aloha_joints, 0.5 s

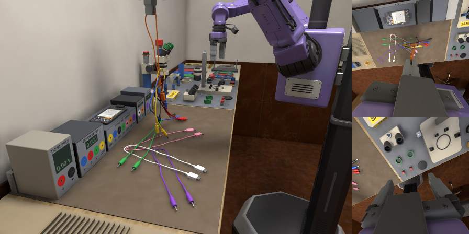R joints 140 26 53 99 105 92 -155, 478 -105 230, 0 0 -100, 0 -100 0, 94. L joints 156 32 27 57 13 -138 55, 508 393 436, 0 0 -100, 0 -100 0, 2. Torso joints 637. Base. Camera -35 1086 412, 50 -78 -37, -84 -54 0
[2.729, 0.556, 0.480, 1.001, 0.220, -2.414, 0.967, 0.02, 2.442, 0.461, 0.916, 1.723, 1.836, 1.605, -2.707, 1.00, 0.637, 0.000, 0.000, 0.000]

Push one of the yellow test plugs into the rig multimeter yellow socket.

[2.748, 0.573, 0.458, 1.066, 0.167, -2.333, 1.063, 0.00, 2.443, 0.464, 0.916, 1.726, 1.835, 1.604, -2.707, 1.00, 0.637, 0.000, 0.000, 0.000]
